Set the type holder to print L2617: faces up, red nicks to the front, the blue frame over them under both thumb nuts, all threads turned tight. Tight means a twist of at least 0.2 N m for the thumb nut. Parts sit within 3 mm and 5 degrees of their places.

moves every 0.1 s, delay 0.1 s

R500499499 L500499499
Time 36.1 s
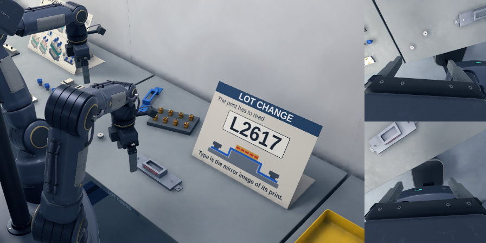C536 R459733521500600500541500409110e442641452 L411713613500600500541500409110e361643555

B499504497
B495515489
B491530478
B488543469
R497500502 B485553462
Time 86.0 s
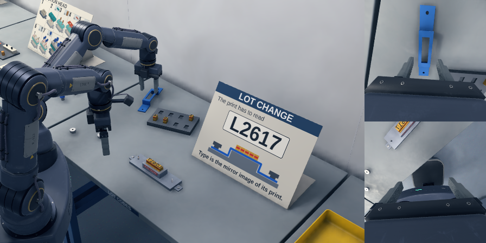C536 R439733541500600500521500402110e408641477 L464775685500600500594500465055e415683632

L499498500500500500500
hold
hold
L501508499
L502517499
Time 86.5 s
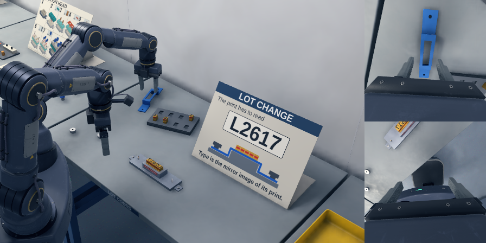C536 R439733541500600500521500402110e408641477 L464775686500600500594500466055e415684633

L502519499
L501514499
L500507499
hold
hold
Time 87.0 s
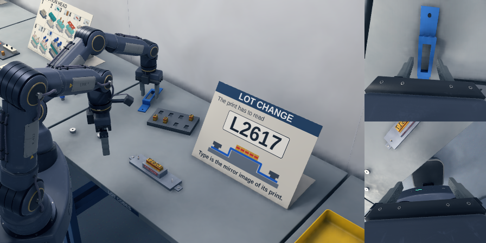C536 R439733541500600500521500402110e408641477 L465782686500600500594500466055e417689634

L500499499500500500460
L500499499500500500460
L499499499500500500460
L499498499501500500460
L499498499501500500464
hold
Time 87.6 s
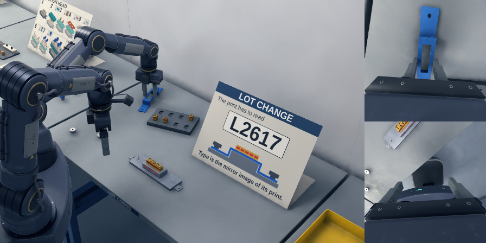C536 R439733541500600500521500402110e408641477 L465782686500600500594500466035e417689634

hold
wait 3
R494499498 L500486499
R488499497 L499475499
R478499494 L499474497500502499500
R470500492 L498482493500504500500
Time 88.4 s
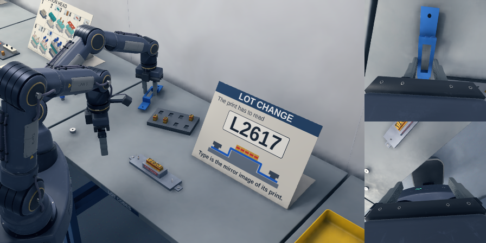C536 R437733541500600500521500402110e407641476 L465778686500600501594500466035e416686633

R460500491 L497485482500509500500
R454499490 L495484471500514500500
R455499489 L494482458500520500500
R463500491 L494482450500523500500
R474500494 L496483445500525500500
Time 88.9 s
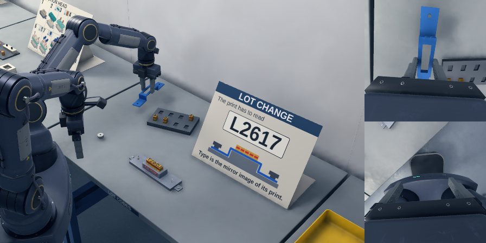C536 R417733536500600500521500402110e400640468 L464769675500600501585500448035e411675628

R484500496 L496484445500525501500
R492500497 L496485445499524501500
L497485444499524501500
L498486443500525500500
R499499499 L500487444500524500500
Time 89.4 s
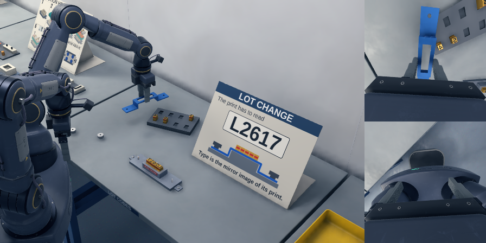C536 R410734535500600500521500402110e399640465 L462762647500600500554500416035e403660617

L501489444500524500500
L502490443500524500500
L502491444500524500500
L503493444499524501500
L504496443499524501500
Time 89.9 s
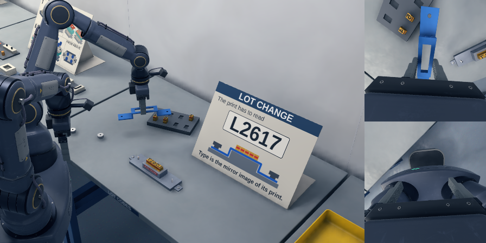C536 R410733535500600500521500402110e399640465 L463757618500600501513501401035e399653610

L505499442500524500500
L505503444500523500500
L504506445500522500500
L505511446499523500500
L505515445499523500500
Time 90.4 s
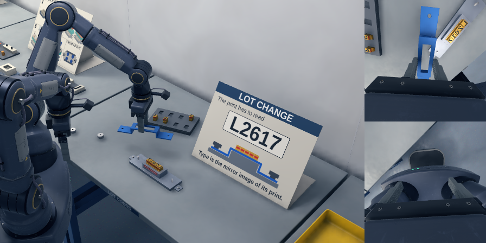C536 R410733535500600500521500402110e399640465 L466757589500600501472501404035e404653603

L504520448500522500500e528512487
L504522450500522499500
L503521460500519499500
L502518469499515500500
L500511483500508500500
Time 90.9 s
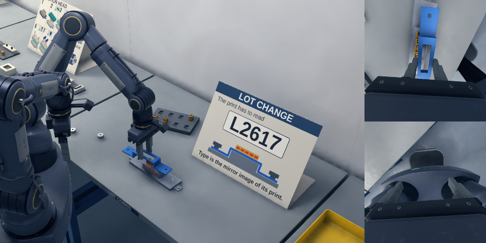C536 R410733534500600500521500402110e399640465 L468767563500600501437500423035e418658596

L499503494500503500500
hold
L499499500
hold
hold
hold
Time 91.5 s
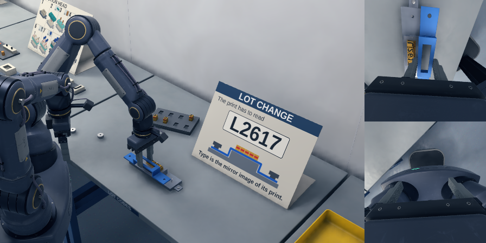C536 R410733534500600500521500402110e399640465 L468771559500600500431500428035e421660594

R498499500
hold
hold
hold
L505501507
L511503514
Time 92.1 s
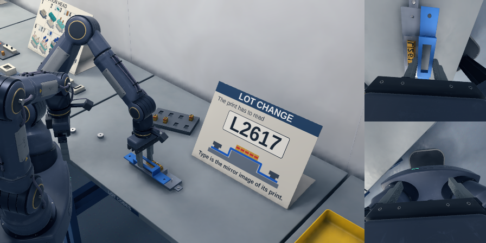C536 R409733534500600500521500402110e399640465 L469771559500600500431500428035e421660593

L514504517
L513504515
L509505511500501499500
L504506506
L501507502
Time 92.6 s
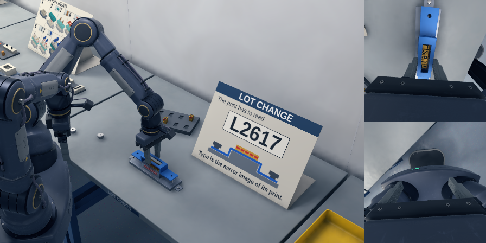C536 R409733535500600500521500402110e399640465 L475773566500600500431500428035e423664597

L500507500
L499508500
L499508500
L499508500
L499507500
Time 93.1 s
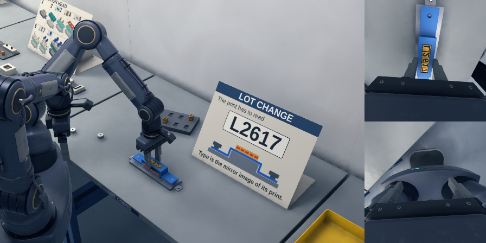C536 R409733535500600500521500402110e399640465 L475778567500600500431500428035e425666596

hold
hold
L500501499500500500513
hold
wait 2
L498500499
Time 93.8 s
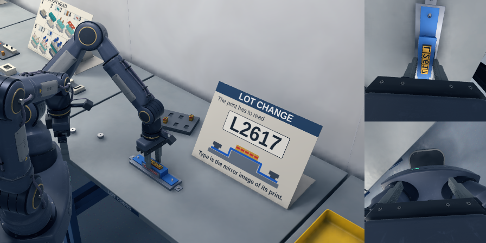C536 R409733535500600500521500402110e399640465 L475779567500600500431500428043e427667596

hold
hold
hold
L500490500
L499481500500499500500
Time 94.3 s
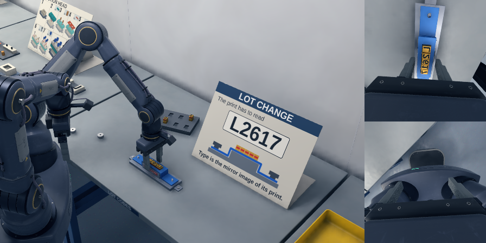C536 R409733535500600500521500402110e399641465 L475779567500600500431500428048e427666596

L496479502500496500500
L490485506500491500497
L479490515500484500500
L468491523500476500500
L461494530500471500500
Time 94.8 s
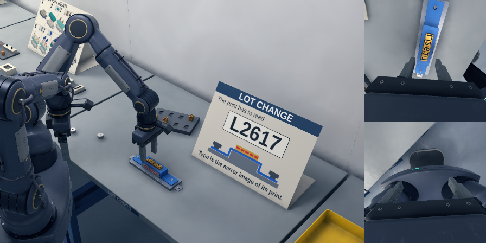C536 R409733534500600500521500402110e399640465 L469771571500600500444500417046e419661598

L457496534500468500497
L456499536500467500500
L457500537500466500500
L459502538500466501500
L459504539500467501500
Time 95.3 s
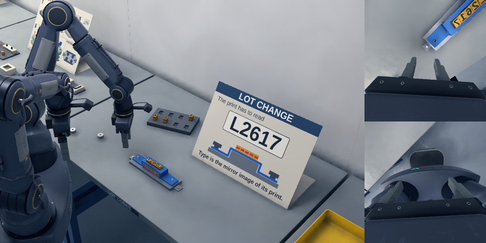C536 R409733535500600500521500402110e399640465 L448770589501600500500500400042e402651602

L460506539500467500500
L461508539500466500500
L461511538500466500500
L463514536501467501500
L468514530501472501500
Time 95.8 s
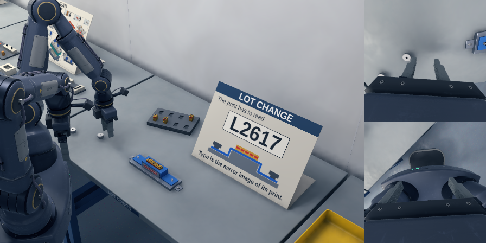C536 R409733535500600500521500402110e399640465 L427775610500600500557499418042e389648607

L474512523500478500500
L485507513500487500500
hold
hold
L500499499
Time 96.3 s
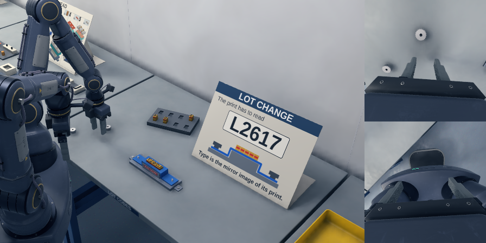C536 R409733535500600500521500402110e399640465 L419779618500600500577500436042e388649609

L499499500
L501499503
L504498508500498500500
L507497516500496500500
L510496523501495500500
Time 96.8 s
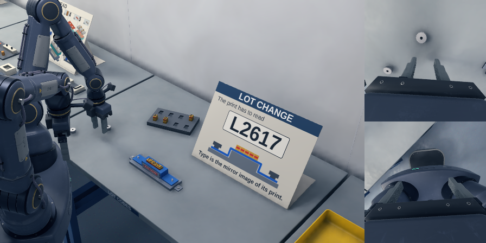C536 R409733535500600500521500402110e399640465 L420779620500600500578500437042e388650610

L512499526501494500500
L511503524500494500500
L507503515
L502501505
hold
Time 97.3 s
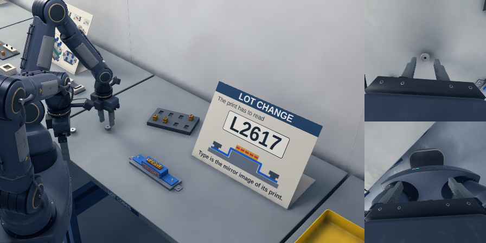C536 R409733535500600500521500402110e399641465 L425780631499600500583500444042e391652613

hold
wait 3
L499498498
hold
hold
hold
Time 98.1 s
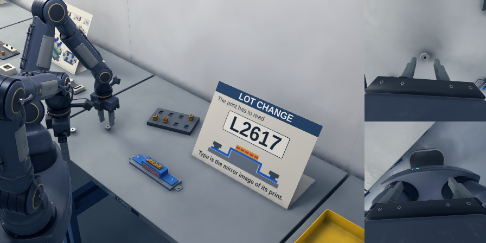C536 R409733535500600500521500402110e399640465 L425779631500600500583500444042e391652613

L500508501
L500516502
L500518501
L499514500
L499508499
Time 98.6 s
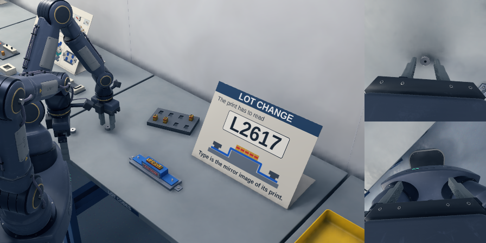C536 R409733535500600500521500402110e399640465 L425785631499600500583500444042e395655616

hold
hold
L499499499500499499460
L499499499500499500460
L499499500500500500460
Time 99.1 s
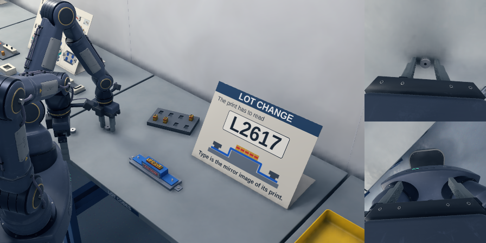C536 R409733535500600500521500402110e399640465 L425787631500600500583500444042e397656617

hold
L500499499500500500465
hold
hold
hold
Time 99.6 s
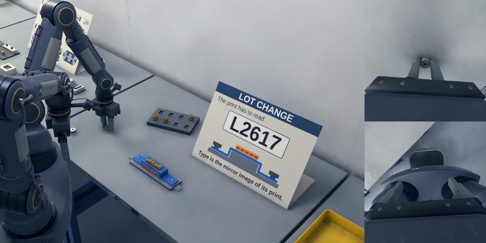C536 R409733535500600500521500402110e399640465 L425787631500600500583500444024e397657617

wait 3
R504507513500495500495 L499488499
R508514528500489500484 L499479499
R512521541500485500500 L497477500
R513522545501484500473 L493482501500500500500
R513523547501483500500 L484477502
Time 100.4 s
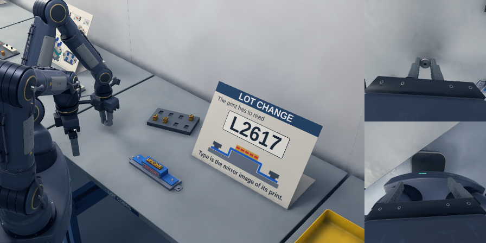C536 R413740547500600499536500407099e402640478 L424780632500600500583500444024e392653614

R512523548501483499479 L475469503
R510523549501483499500 L466462504
R508522549501484500486 L462460504
R507521549501485500500 L462459505
R505521551501485500485 L461458505
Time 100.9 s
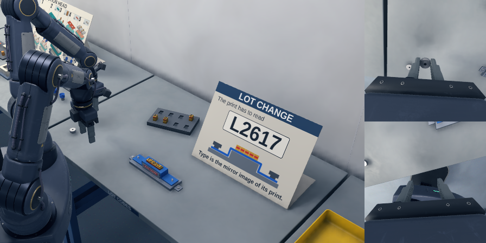C536 R419751573499600500561500421057e411648505 L410763634500600500583500444024e370645606

R500520551501485499500 L461458505
R496519550501486499500 L462458505
R492516544501487500500 L463457505
R490513537501489500500 L463457505e463506469
R490510528501492500500 L464456504e468507470
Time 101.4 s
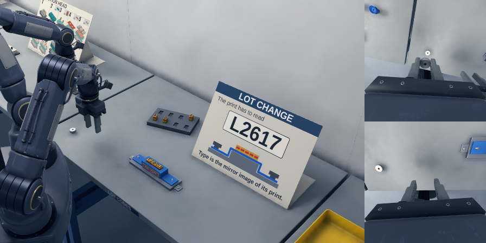C536 R418762598500600499579500438042e414663528 L390741637500600500583500444024e342645590

R490507520501494499500 L466458504
R487508520501494499500 L473465503
R481511526500492500500 L479473502
R473516531500490500500 L483479502
R467519533501489500500 L484480502
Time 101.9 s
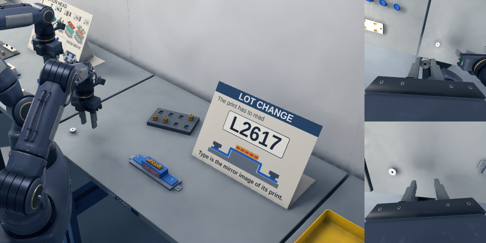C536 R411767611500600499586500449042e411673539 L376723639500600500583500444024e329649578

R460521531501488500500 L479474502
R460522527501488500500 L473467503
R464521520500490500500 L472467502
R474516514501493500500 L477474501
R484510508501496500500 L486484501
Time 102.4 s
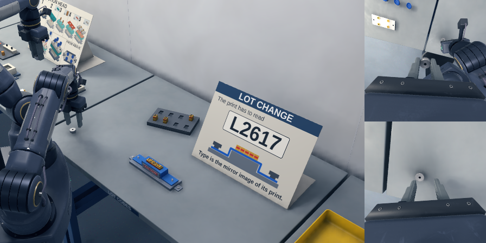C536 R392778625500600499594500467042e401689552 L364709641500600500583500444024e325651573

L495494500500500500500
L500499499
hold
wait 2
R501499498
L501500499
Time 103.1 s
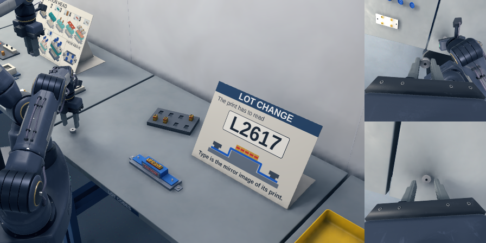C536 R389780627500600500595500469042e398692554 L361707641500600500583500444024e324652572

hold
hold
hold
R502508499
R503516500
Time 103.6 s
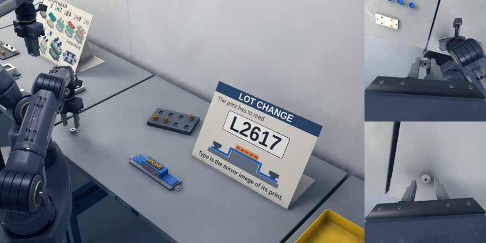C536 R390780626500600500595500469042e398692553 L362707641500600500583500444024e324652572

R502519500
R501514500
R500508499
hold
hold
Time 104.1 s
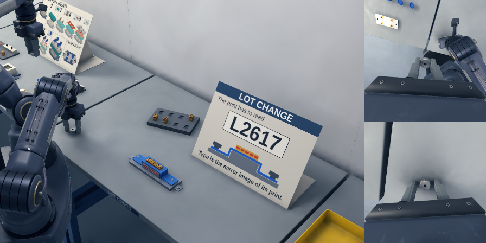C536 R390787627500600500595500469042e398696555 L362707641500600500583500444024e324652572

R500499499500500500460
R500499499500500500460
R500499499500500500460
hold
R500499499500500500474
hold
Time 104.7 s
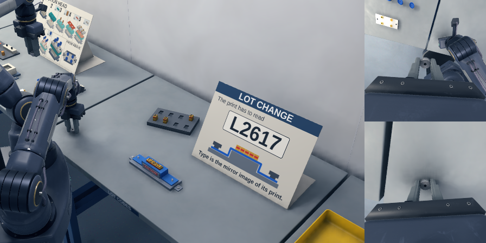C536 R390787627500600500595500469024e398696555 L362707641500600500583500444024e324652572

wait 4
R500489499
R501480499
R503480497500499500500
R508488493500498500500 L502500498
R518491486500496500500 L513508492500497500500
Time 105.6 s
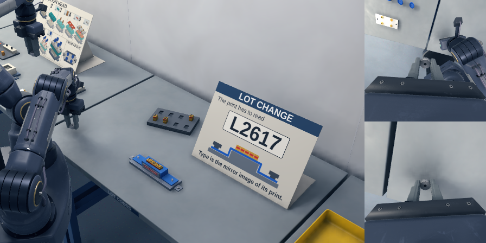C536 R391781626500600500595500470024e399693554 L362707641500600500583500444024e324652572

R529491478500494500500 L525517485500493500500
R537491472500493500500 L535523478500490500500
R542491469500493500500 L539526476500488500500
R544490467500492500500 L541529475500488500500
R544490467500492500500 L542529475500488499500
